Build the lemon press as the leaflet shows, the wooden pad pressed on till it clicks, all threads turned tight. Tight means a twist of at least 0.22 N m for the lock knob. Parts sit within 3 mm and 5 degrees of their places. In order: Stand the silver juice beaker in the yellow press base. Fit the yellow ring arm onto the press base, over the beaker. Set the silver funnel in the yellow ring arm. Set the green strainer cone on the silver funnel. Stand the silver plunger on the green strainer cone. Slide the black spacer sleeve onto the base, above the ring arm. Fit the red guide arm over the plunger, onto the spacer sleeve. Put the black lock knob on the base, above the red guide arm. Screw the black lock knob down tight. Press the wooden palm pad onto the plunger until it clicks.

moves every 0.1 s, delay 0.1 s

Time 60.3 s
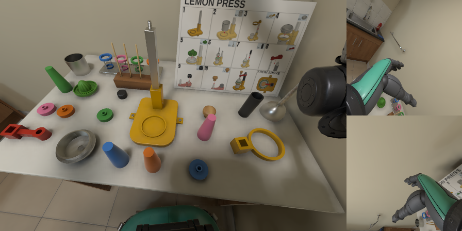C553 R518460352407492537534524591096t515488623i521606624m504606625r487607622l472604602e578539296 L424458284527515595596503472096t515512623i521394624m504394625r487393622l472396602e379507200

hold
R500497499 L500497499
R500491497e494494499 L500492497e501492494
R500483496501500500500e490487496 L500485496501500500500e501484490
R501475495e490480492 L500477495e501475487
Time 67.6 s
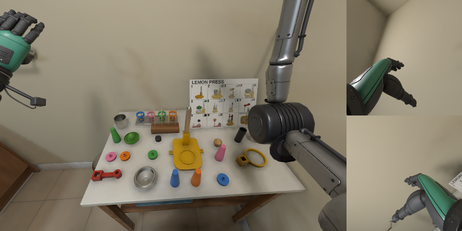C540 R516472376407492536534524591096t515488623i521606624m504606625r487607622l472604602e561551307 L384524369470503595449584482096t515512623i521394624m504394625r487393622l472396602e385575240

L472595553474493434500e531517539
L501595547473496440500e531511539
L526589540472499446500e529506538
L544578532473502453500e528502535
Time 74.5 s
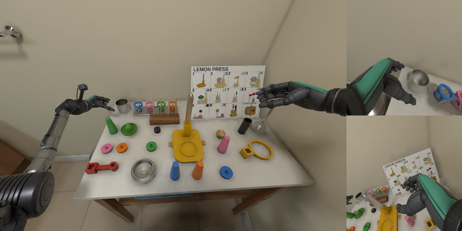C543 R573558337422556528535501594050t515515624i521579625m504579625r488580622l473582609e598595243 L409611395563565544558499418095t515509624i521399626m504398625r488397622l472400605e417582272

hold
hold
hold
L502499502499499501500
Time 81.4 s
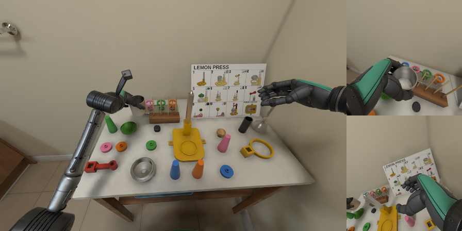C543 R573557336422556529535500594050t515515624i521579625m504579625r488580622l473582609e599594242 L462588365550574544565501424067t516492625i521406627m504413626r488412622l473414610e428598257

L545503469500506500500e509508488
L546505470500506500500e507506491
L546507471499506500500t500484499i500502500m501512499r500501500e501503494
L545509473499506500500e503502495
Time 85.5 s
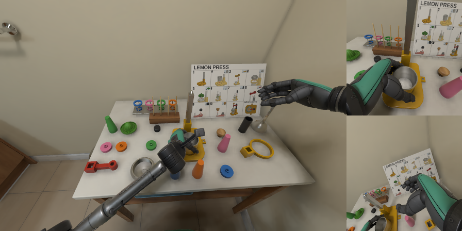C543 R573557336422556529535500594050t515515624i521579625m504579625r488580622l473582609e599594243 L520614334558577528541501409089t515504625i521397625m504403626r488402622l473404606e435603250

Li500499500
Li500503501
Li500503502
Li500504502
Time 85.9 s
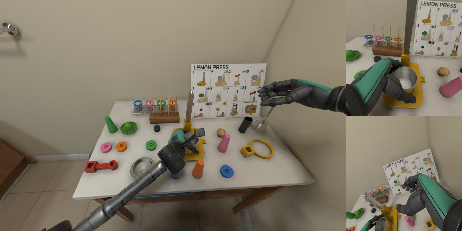C543 R573557336422556529535500594050t515515624i521579625m504579625r488580622l473582609e599594243 L520614334558577528541501409091t515505625i521395624m504402626r488402622l473403606e435603250

Li500504501
Rt500497501i500504501m500502501r500499500 Li500504501
Rt500489501i501513501m500509501r500485494l501493500 Li500504500
Rt500480500i502521500m501518501r501466477l503474492
Rt500478498i502520498m502523499r502464458l506460473
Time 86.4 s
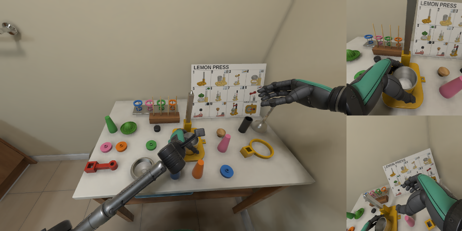C543 R573557336422556529535500594057t515511625i521584626m504582626r488576621l473581609e599594243 L520614334558577528541501409088t515505625i521401626m504402626r488402622l473403606e435603250

Rt500483498m502519499r503478455l505466456
Ri501507498r502492471l503485462
Rl501497477
Rr500500498
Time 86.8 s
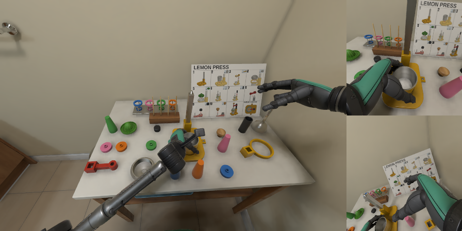C543 R573557336422556529535500594096t515488623i523604625m506606626r490540572l479538568e599594243 L520614334558577528541501409087t515505625i521403626m504402626r488402622l473403606e435603250

R501500499t500502501i500493501m500497500r500501496l501500496 L499499499
R506499497500497498500t500508502i500487502m500491500 L497495498
R512501494500494496500t500513502i500485501m500488500r500500497 L493491496
R519509491500490493500t500513501i500488500m500489500 L487483494
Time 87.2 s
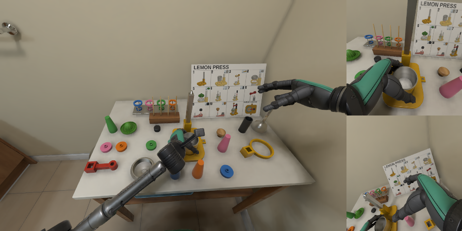C543 R574557336422557528533500594096t515490624i523599625m506603625r490540567l479539560e599594242 L519614334558577528541501409087t515505625i521403626m504402626r488402622l473403606e435603250

R521521489500487491500t500509500i500490500m500488500 L481476492e483496500
R518534490500485489500i500490500m500488500 L476471491500503499500
R512545493500484489500t500503498i500495500m500489500 L472472491500507497500
R508552496499484488500t500508500i500496500m500495500 L467474493499511495500
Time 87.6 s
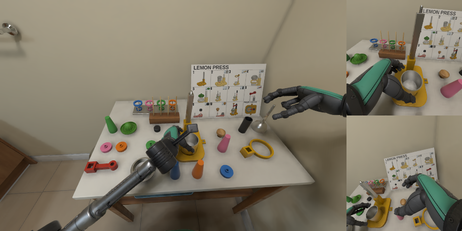C543 R581565332426566515517497598068t515503625i523584626m506588626r490540566l479539559e601593240 L512605331559576527540501409087t515505625i521403626m504402626r488402622l473403606e428602249

R505554498499484488500t500503500 L464476496500515494500
R503555499500484488500t501516499i500490499m500492498r500500498l500500499 L462478498500517493500
R503555500500484488500t500502500i500499500m500498500r500500499l500500501 L460481499500517493500
R503553501500484488500t500503500i500502500l500500501 L460483500499517493500
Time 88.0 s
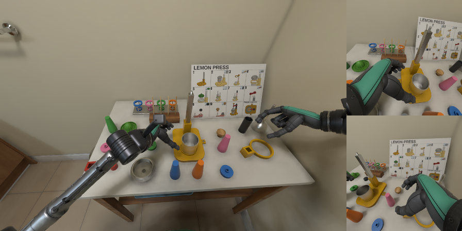C543 R584587330436577499494497600055t515510625i523579625m506581625r490540566l479539559e601594236 L499595328568571515522499403087t516505625i521403626m504402626r488401622l473403606e411596246

R503549501500485489500r500500501l500500501 L460485501499518493500
R503538501500489491500 L460487502499518492500
R502525501500493494500 L459488503500517492500
R501512500500496497500 L461488503500516492500
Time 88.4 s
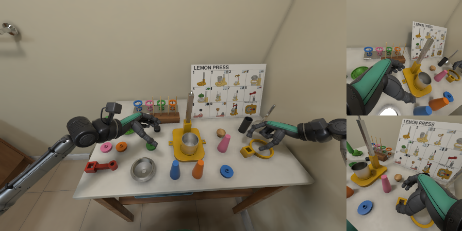C543 R586607330450585487473499596052t515513625i524580625m506580625r490540566l479539560e602593236 L483589327576565497497498400087t516505625i521403626m504402626r488401622l473403606e393583241

L466489502500515493500
L475492501499512495500
L484495500500508496500
L493497500500504498500
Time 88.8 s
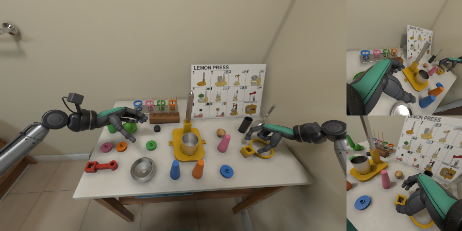C543 R587611330452587485470500595052t515513625i524580625m506580625r490540566l479539560e602593236 L469584328579558481477500403087t516505625i521403626m504402626r488401622l473403606e388577239

hold
hold
hold
hold
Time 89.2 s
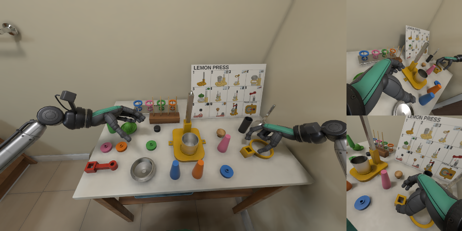C543 R587611330452587485470500595052t515513625i524580625m506580625r490540566l479539560e602593236 L467583328580556479474500403087t516505625i521403626m504402626r488401622l473403606e388577239

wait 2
R499504500
R499510500
R499517500
R498522500
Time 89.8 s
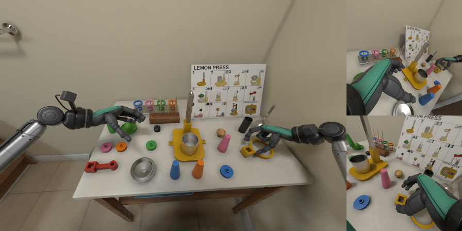C543 R586613330452587485470500595052t515513625i524580625m506580625r490540566l479539560e602593236 L467583328580556479474500403087t516505625i521403626m504402626r488401622l473403606e388577239

R499522500
R499520499
R500514499
R500509500
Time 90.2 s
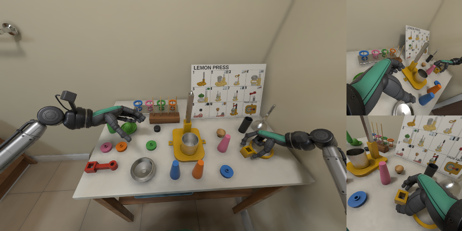C543 R586622330452586485470500595052t515513625i524580625m506580625r490540566l479539560e600595235 L467583328580556479474500403087t516505625i521403626m504402626r488401622l473403606e388577239

R500503500
R500501500
hold
hold
Rt500504500i500497500m500497500
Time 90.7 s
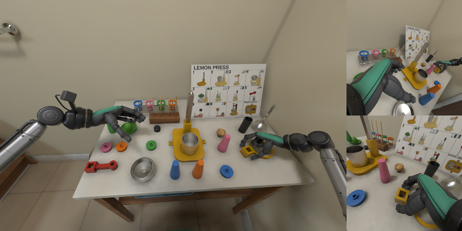C543 R586623330452587485470500595052t515513625i524580625m506580625r490540566l479539560e599595235 L467583328580556479474500403087t516505625i521403626m504402626r488401622l473403606e388577239

R500500499t500506500i500495500m500495500
Ri500495500m500495500
Rt500505500i500495500m500495500
Rt500505500i500495500m500495500
Ri500495500m500495500
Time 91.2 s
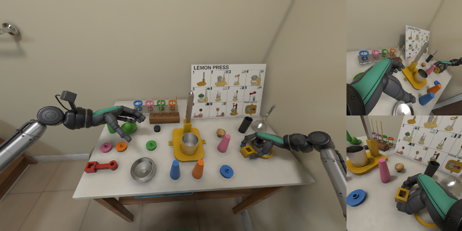C543 R586624330452587485470500595041t515519625i523575626m506575625r490540566l479539560e599595234 L467583328580556479474500403087t516505625i521403626m504402626r488401622l473403606e388577239

Rt500505500i500495500m500495500
Rt500505500i500494500m500500499
Rt500505499i500498499m500498499
Rt501514496i499494498m500493497r500500498l500501498
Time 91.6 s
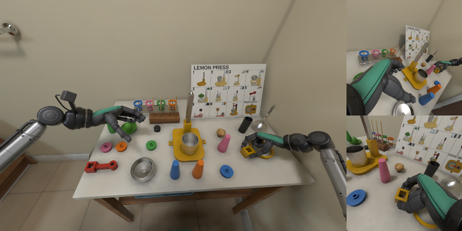C543 R586624330452587485470500595033t515522625i524570626m506571625r490540566l479539560e599595234 L467583328580556479474500403087t516505625i521403626m504402626r488401622l473403606e388577239

R500500500500503500500t502524493i499489497m500488497r500500497l501500497
R500499500500506500500t502526492i499487497m500487496l501500497
R499499500500511499500r500500497l501500497
R499499500500515499500i498487497m499487496r500500497
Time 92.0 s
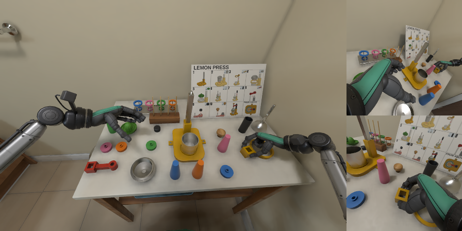C543 R586623330452587488475500597031t514524624i524569625m507570625r490540563l479539557e599596233 L467583328580556479474500403087t516505625i521403626m504402626r488401622l473403606e388577239

R498499500500518500500t504525492r500500497l500500498
R499500500500519500500m499486495r500500497l500500498
R498500500500520500500e482509485
R498500500500520500500t505525492r500501497l500501498
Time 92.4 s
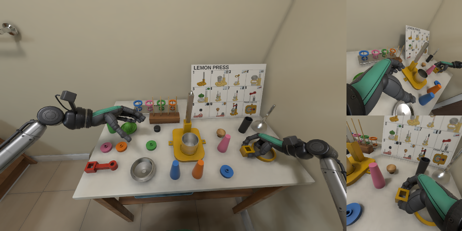C543 R585623331450587500500500600031t514525624i524569625m506570625r491540560l479539554e594598227 L467583328580556479474500403087t516505625i521403626m504402626r488401622l473403606e388577239

R498500500500520500500
R498500500499519500500
R498500500499519500500r499501499l500501498
R498500500500519500500
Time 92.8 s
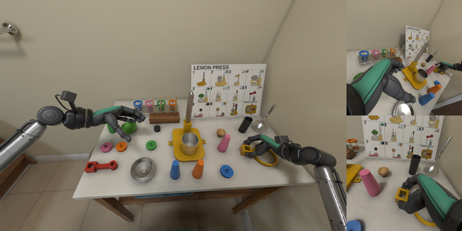C543 R585623332452587513528500596031t514524624i524569625m506570625r491541558l479540553e587601221 L467583328580556479474500403087t516505625i521403626m504402626r488401622l473403606e388577239

R498500500500519499500
R497500500499519499500r500501499l500501499e482505494
R497500501499519500500e488503494
R497500501500520500500e492501494
